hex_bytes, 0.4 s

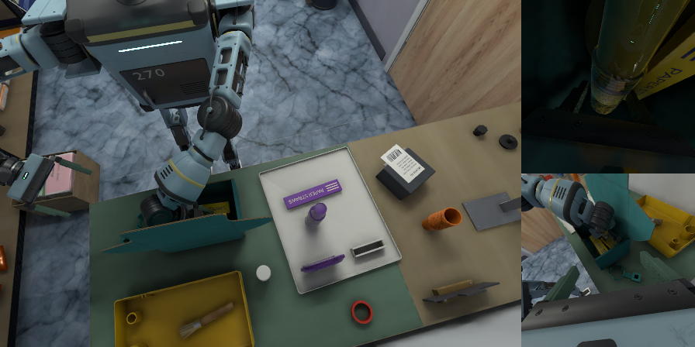R -505 656 215, 79 58 -18, -23 0 -97, 110. L -195 885 176, 55 84 0, -18 12 98, 69. Base. Camera 940, -3 93 37, 100 3 0

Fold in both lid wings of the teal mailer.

8008008008008008000006007F65297C98DF8085F1800800800
